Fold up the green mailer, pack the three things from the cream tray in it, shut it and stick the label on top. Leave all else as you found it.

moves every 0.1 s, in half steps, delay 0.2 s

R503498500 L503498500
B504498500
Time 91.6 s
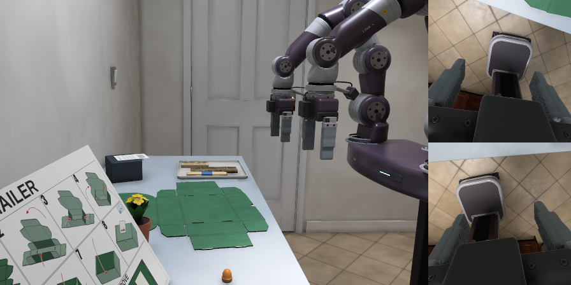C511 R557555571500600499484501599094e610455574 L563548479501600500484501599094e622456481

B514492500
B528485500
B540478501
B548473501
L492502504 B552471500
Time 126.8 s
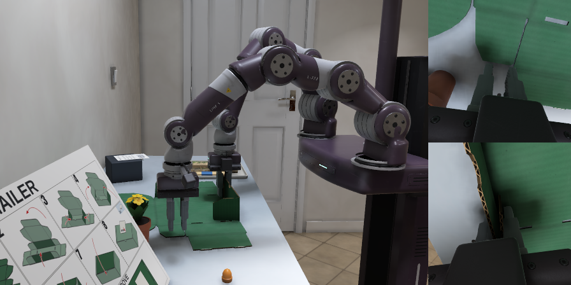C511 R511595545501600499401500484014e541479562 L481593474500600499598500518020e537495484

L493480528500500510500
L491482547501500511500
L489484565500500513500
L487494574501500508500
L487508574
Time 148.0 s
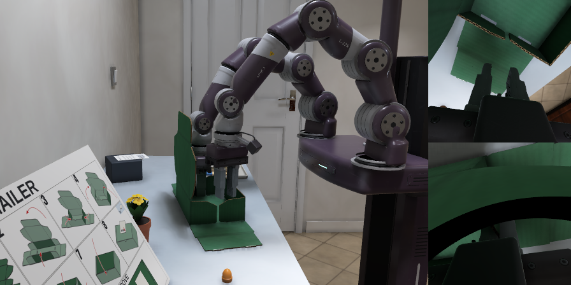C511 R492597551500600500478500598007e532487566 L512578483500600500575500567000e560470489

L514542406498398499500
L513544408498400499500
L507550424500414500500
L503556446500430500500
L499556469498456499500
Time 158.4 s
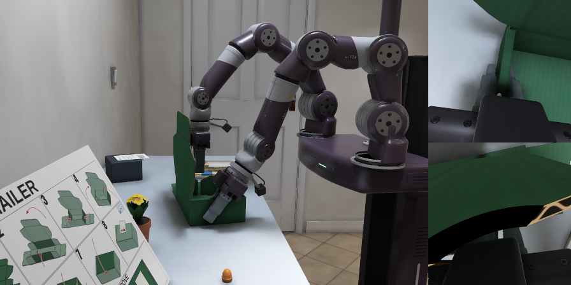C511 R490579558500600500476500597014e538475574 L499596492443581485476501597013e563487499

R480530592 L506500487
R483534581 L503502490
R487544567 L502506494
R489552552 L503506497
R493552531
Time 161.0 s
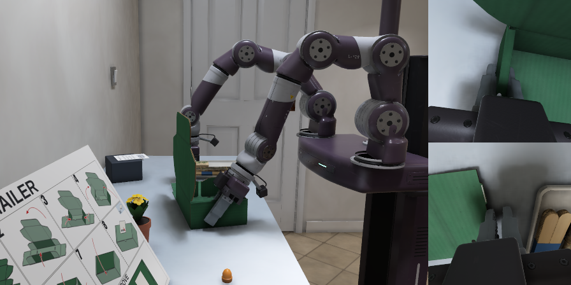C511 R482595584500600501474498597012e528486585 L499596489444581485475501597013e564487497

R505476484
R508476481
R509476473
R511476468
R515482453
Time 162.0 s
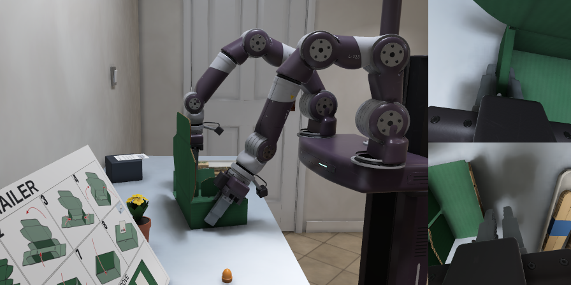C511 R486584569500600501474499597013e535478577 L499596489444581485475501597013e564487497

R516472441
R517478444
R512488463
hold
R501498498
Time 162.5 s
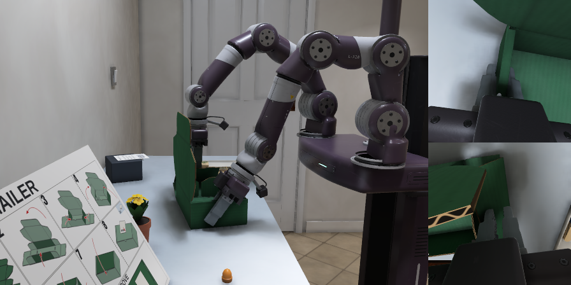C511 R490577555500600501474499597013e539475571 L499596489444581485476501597013e564487497

hold
hold
hold
R500500500500500500540
R500500500500500500540
R501500498500500500540
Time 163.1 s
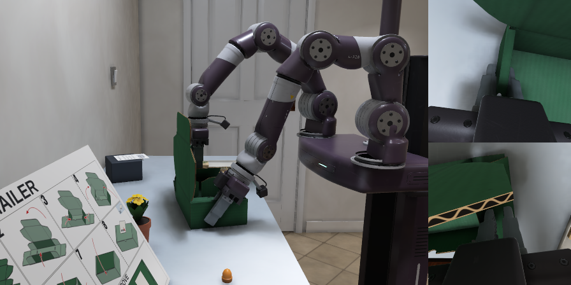C511 R490577555500600501474499597013e539475571 L499596489444581485476501597013e564487497

R501500498499500502538
hold
R502500501500500500500
R501500498
R504504485
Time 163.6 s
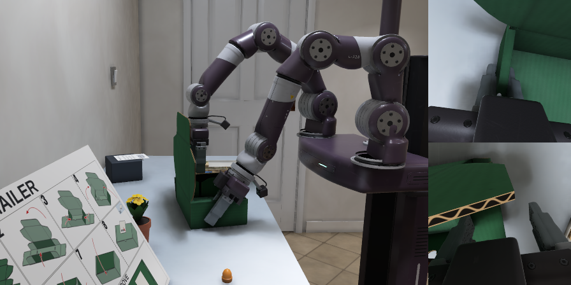C511 R490577555500600500474500597080e539475571 L499596489444581485476501597013e564487497

R507512472
R509520466
R509526466499500502500
R506532474495500506500
R499534482492498514500
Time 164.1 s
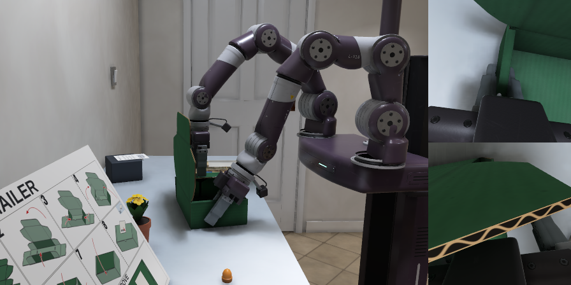C511 R491580549500600500474499597080e538477568 L499596490444581485476501597013e564487497

R489532488486498530500
R482524491481500543500
R481524495482500542500
R483524499486500533500
R482522501490502528500
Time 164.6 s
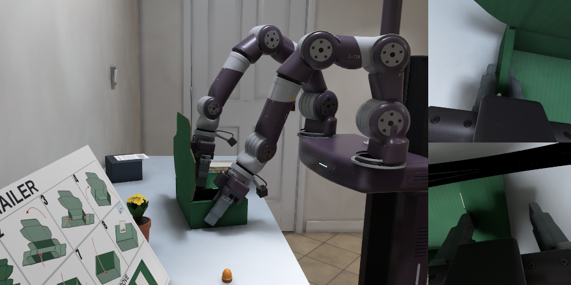C511 R489586545477597488473505596081e542477568 L499596490444581485476501597013e563487497

R482514503492502529500
R483510505494502539500
R482508503499502546500
R486504504504504534500
R493500505503504515500
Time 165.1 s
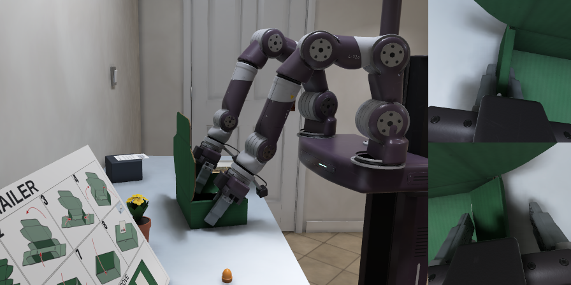C511 R485590544450584481472505596082e543482567 L499596490444581485476501597013e564487497

hold
hold
R499498502502500501460
R499498502502500501460
R499498502500500500460
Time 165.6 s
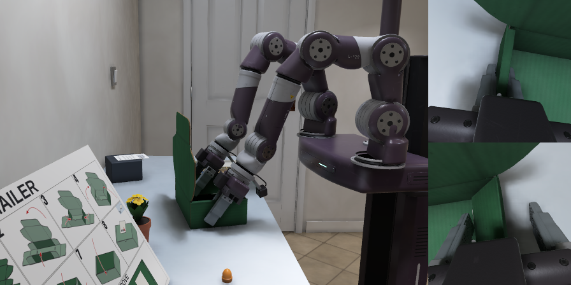C511 R484590544440579483473500596074e543483566 L499596490444581485476501597013e563487497

R499498504500502500460
R501498506502502501465
hold
R502498501
hold
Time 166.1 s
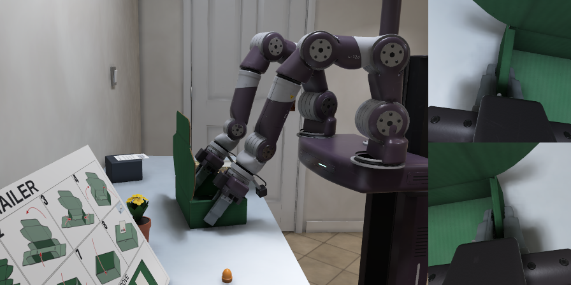C511 R483591544440578483474501597015e543483566 L499596490443581486476500597013e564487497

hold
hold
hold
hold
R504498501
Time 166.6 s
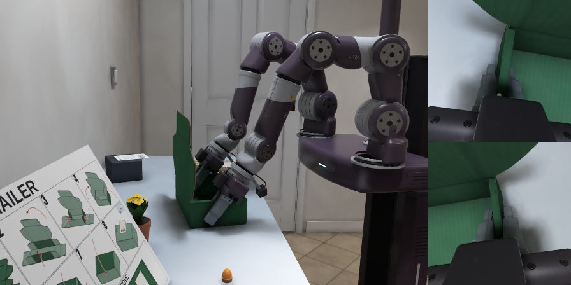C511 R483591544440578484475500597014e543483565 L499596490444581486476500597013e564487497

hold
hold
hold
R503498500
R502498501501498498506
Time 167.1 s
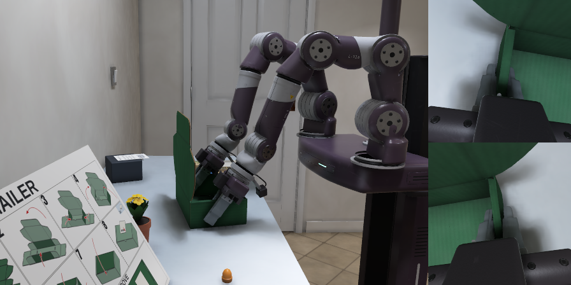C511 R483591544440578484475500597013e543483565 L499596490443581486476500597013e564487497

R500502503
R501506506
R501510506
R501514506
R501522506
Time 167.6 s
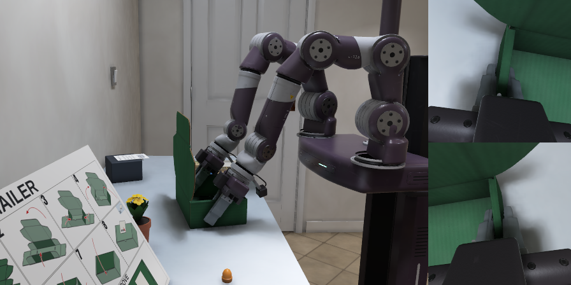C511 R483591544440578484474500597014e542483565 L499596490444581485476501597013e564487497

R501530506
R501532506
R502530504
R502528504
hold
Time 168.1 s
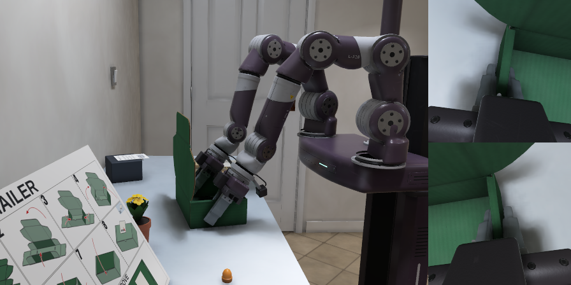C511 R483593545441579485475500597014e541485565 L499596490444581485476501597013e563487497

hold
hold
hold
R500508503499498502500 L500502500499500502505
R503498505499500502500 L500498503498500499500
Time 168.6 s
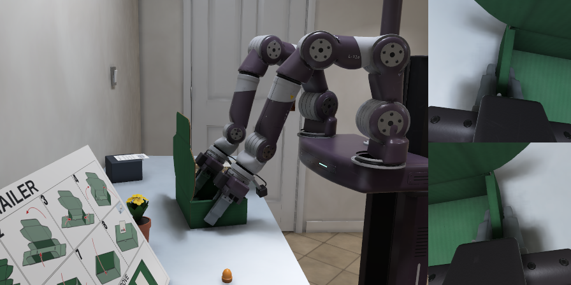C511 R483594545441580485475500597014e541485565 L499596490444581485476501597013e563487497

R516494515499506502500 L504496514498506499500
R530494529500510503500 L510496523497510500500
R541494535500512503500 L516496531499512502500
R541496535499510502500 L516498528500512500500
R525498523500506500500 L511500519
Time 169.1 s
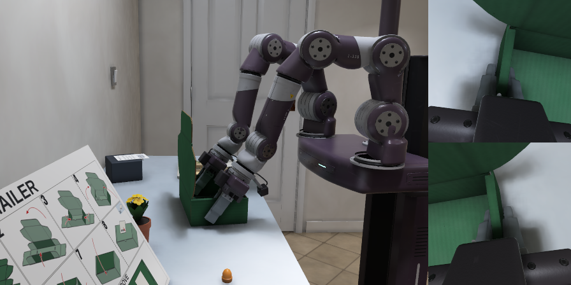C511 R488593550440579489482500598014e544483566 L501595494443581488482502598014e565487499

hold
R502500501
hold
R503498500499500502522 L501498498500500500523
R502494501
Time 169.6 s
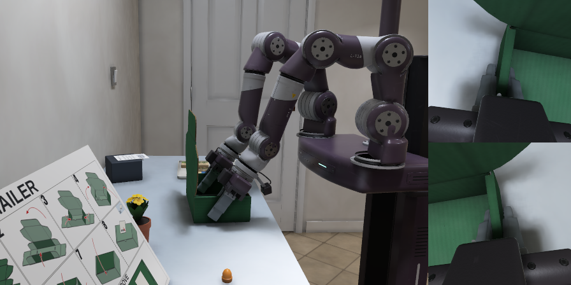C511 R491594553440580491485500599014e545482567 L502595497443581490485501599014e566486500

L501496498
R499496502
hold
hold
hold
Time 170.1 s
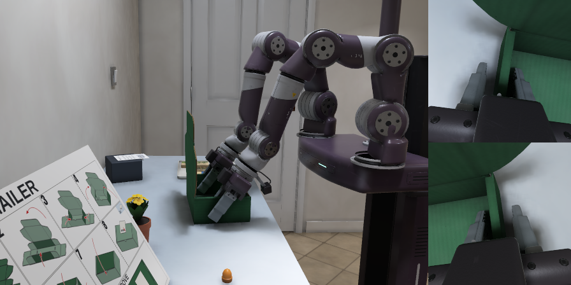C511 R491593553440579490485500599036e545482567 L502595496443581490485501599037e566486499

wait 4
L504498501
hold
hold
hold
R503496500 L502496501
R503486500e500488500 L502486501e500488500
R502474501e498476499 L503474500e500476500
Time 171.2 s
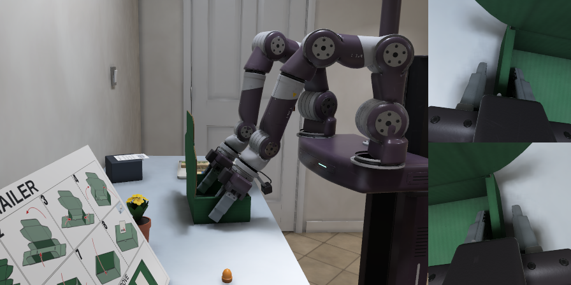C511 R491593553440579490485500599036e545482567 L502595496443581490485501599037e567486499

R502462501e498464499 L503462500e500464500
R502452501e503454500 L502452501e500454500
R503444500e504448501 L502444501e502448501
R503446500e503448500 L502446501e500448500
R502450501e500452500 L502448501e500452500
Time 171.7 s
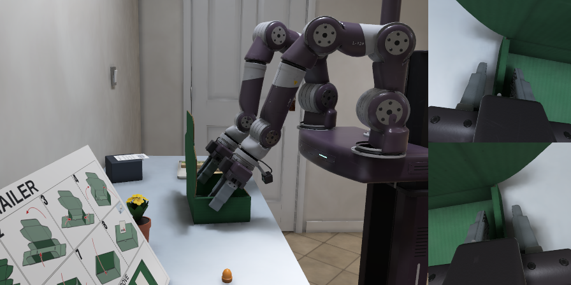C511 R491581553440579490485500599036e546472567 L502583496443581490485501599037e567476499

R502452501e500454500 L500452500e500454500
R502454501e498456499 L501454498e500456500
R503454500e500454500 L503454500e500454500
R503454500e500456500 L503452500e499454502
R503454500e500456500 L502452501e499454502
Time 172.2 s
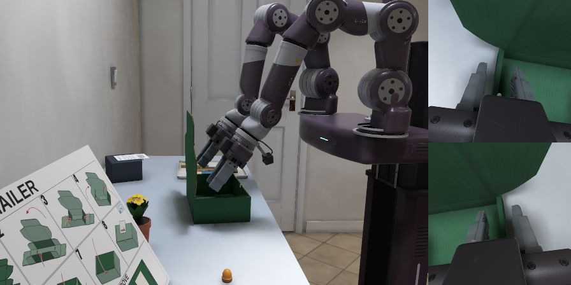C511 R491569553440579490485500599036e546459567 L502571496443581490485501599037e567463499

R500452500e500454500 L502454501e499456502
R500454500e498456499 L502456501e499458502
R502456501e498456499 L503456500e500458500
R502456501e498458499 L503456500e500456500
R502464501e497464497 L503462500e497464500
